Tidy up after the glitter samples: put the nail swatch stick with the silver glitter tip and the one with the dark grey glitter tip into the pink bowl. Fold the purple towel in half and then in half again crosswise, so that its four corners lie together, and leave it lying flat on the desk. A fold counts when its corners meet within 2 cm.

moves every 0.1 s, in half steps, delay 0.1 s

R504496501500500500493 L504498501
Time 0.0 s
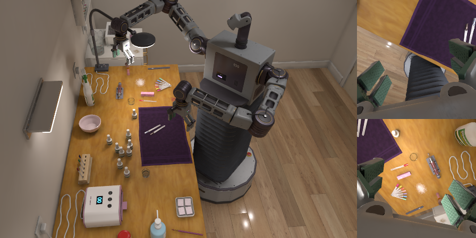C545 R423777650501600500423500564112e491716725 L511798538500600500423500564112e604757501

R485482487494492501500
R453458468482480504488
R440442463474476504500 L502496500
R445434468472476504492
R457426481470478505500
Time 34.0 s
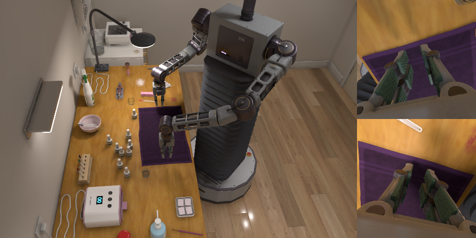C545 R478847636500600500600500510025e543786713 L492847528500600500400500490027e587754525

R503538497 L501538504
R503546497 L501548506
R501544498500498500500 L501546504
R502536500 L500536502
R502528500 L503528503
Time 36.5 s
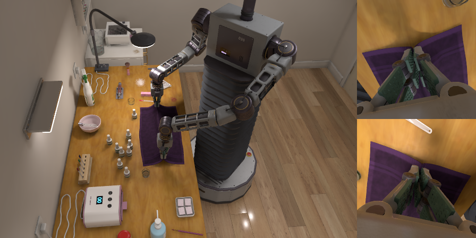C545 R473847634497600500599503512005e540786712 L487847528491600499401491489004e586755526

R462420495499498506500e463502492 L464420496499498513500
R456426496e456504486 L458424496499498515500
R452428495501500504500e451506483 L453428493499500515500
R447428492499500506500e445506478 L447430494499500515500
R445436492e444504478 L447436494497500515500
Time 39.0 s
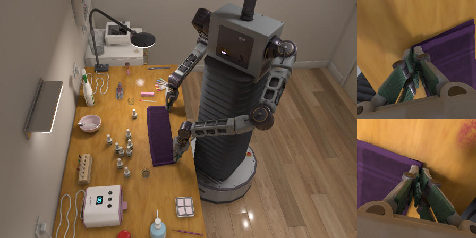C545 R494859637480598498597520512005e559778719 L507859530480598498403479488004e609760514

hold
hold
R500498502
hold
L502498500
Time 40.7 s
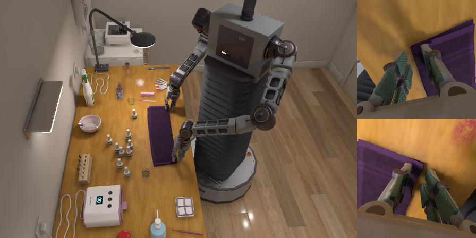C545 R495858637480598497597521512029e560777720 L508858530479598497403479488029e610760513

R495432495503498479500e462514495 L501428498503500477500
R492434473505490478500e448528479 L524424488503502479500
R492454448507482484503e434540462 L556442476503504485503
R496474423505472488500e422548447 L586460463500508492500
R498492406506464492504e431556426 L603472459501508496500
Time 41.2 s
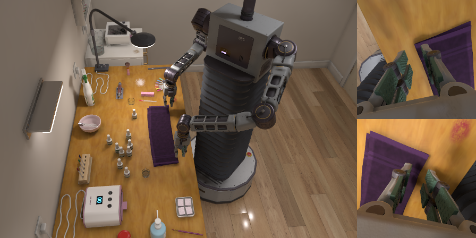C545 R493846631494600500598506519029e550782717 L513844528493600499401493489031e611753509

R500498395507460496500e448560403 L611476455501508498500
R499498393505460497500e447550399 L611478457500508498500
R497500394505460495500e449540397 L613476457500508498500
R497502394505460495504 L613476457501508498503
R499500391505458495500 L613474457501510496500
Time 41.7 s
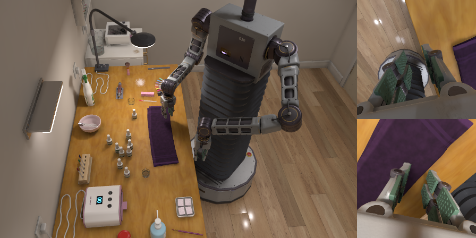C545 R493846603498600505585499553033e535796692 L542838516495600499400495497032e638745499

R497500392505458495500 L615476456499510496500
R497500390505458495500 L619474455500508498500
R497500390505458495503 L617476456501508498500
R499500389505458495500 L615474456501510496500
R497500390505458495500 L615474456499510496503
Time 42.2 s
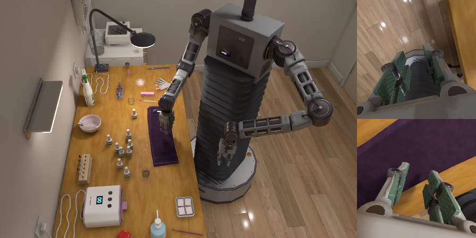C545 R492847573500599511556491582040e520798663 L573832504496600500400496505035e668734501

R497500392504458493500 L613474457500508498500
R496500396503460493500 L610476460501508498500
R497500402503462495503 L604476461501508496500
R498500412503466495500 L591478468499506496500
R498500420501470496500 L583480470500506498500
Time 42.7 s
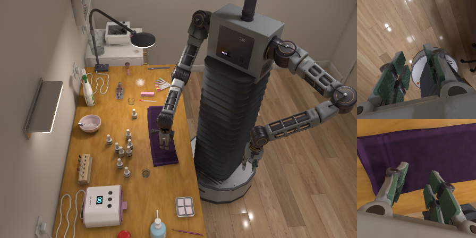C545 R491848543499598518520483596043e512790632 L603825491498600500401498514038e693723511

R498500431499474496500 L572482475500506498500
R499500443501478498500 L561484479500504498503
R501500451501480498500 L553486481500504498500
R501500451499480496503 L551486482500504498500
R499498461500486498500 L542488486
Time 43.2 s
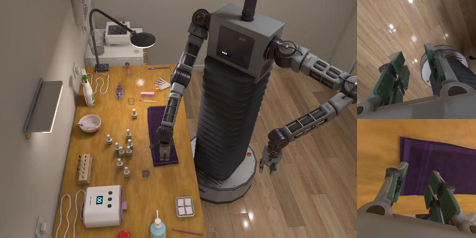C545 R491849524498598521495479598043e511776610 L622822484499600500402499519041e704716521

R500496484500494500500 L521492493
R500498500498498500500 L504496501
hold
hold
hold
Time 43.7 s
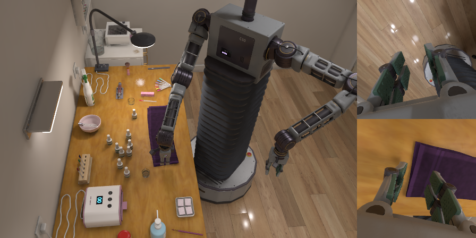C545 R490849518497598521488479597046e512770603 L628821482500600500402500520041e707715523

hold
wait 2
L499496504
R499496506 L497496507
hold
R499496506
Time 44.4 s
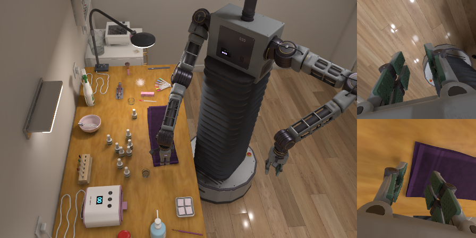C545 R490849519497598521488479597046e512771603 L627821482500600500402500520041e707715523

hold
hold
R503518512500492500500
R505542519500486500500
R504548524500486500500
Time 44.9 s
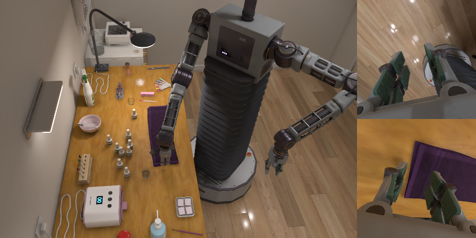C545 R491853520496598521485479596046e512772604 L627821482500600500402500519041e707715523

R502538518498488500500
R501526512
R502518508500498500500
hold
R501500504
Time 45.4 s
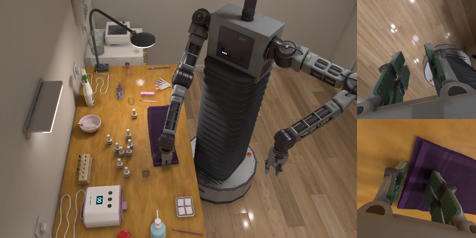C545 R491861522495598520478479595046e514773605 L627820482500600500402500519041e707715523

hold
hold
R500500508500500500490
R499498513500500500490
R498498517500500500490
R496496517500500500490
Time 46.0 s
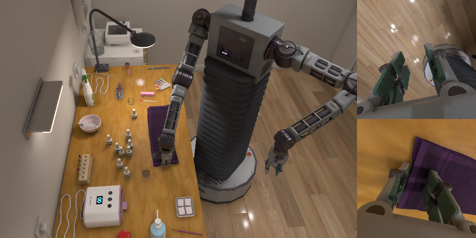C545 R491861523495598520478480595036e514774606 L627821482500600500402500519041e707715523

R497496515500500500490
R499494513500500500490
R499496513502500500490
R498496509500500500491
R499494504500500500492
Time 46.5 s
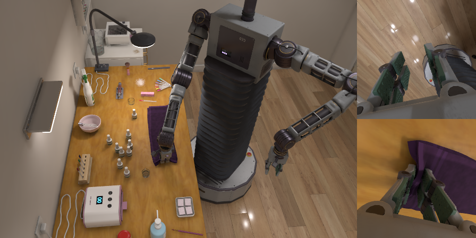C545 R490861526495598520478479595014e513777610 L627821482500600500402500519041e707715523

R499492506500500500494
R500480516496502499495e485512524
R497466530494504499495
R494460536492504500495
R496458536491502498495
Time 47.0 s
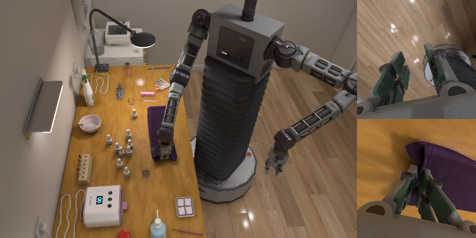C545 R490856530495598517479482596008e510781617 L627821482500600500402500519041e707715523

R496452542491502498500 L500496502
R495444547489504498500
R494438553489506496500
R493432557489506496500
R490428564487506497500
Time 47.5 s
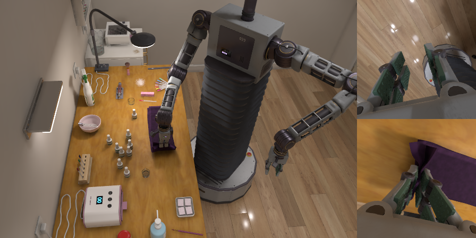C545 R488842542498600507482493598008e506789636 L628821482500600500402500519041e707715523

R490432570485506495500
R489440575485506495500
R490450580483506496500
R491460584483504496500e501504598
R488470587481502498500
